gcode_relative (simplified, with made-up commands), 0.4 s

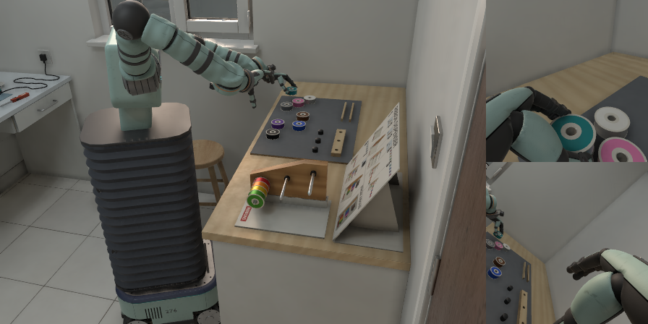R 398 -302 340, 35 36 -87, 61 61 50, 81, tips 13 -10 103, 18 89 104, 3 90 105. L 652 369 66, 49 -45 -75, -68 -73 -1, 51, tips 13 -13 104, 18 -78 107, 3 -76 105. Base. Camera 169 -1607 875, 10 86 -51, 99 -15 -5

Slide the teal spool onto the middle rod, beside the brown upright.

T1 G91 G1 X-0.2 Y-0.1 Z0.1
T2 G91 G1 X-15.0 Y-41.1 Z68.5 A12.1 B7.1 C-2.5 S35.6
